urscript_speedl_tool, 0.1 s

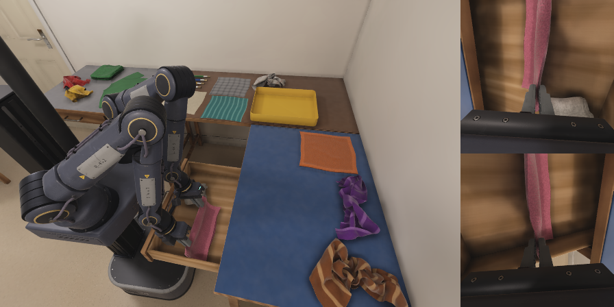R -200 808 321, 34 94 -7, 92 -34 -19, 6. L -166 808 484, 34 94 -7, -92 34 19, 6. Base. Camera 1589, -3 72 69, 100 5 0

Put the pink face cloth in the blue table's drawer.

speedl(in_tool([-0.007, -0.073, 0.029, 0.23, -0.06, -0.02]), a=5) # right
rq_move(239) # right
speedl(in_tool([-0.001, 0.079, 0.038, -0.24, 0.01, -0.01]), a=5) # left
rq_move(238) # left
set_base([0.000, 0.000, 0.00])
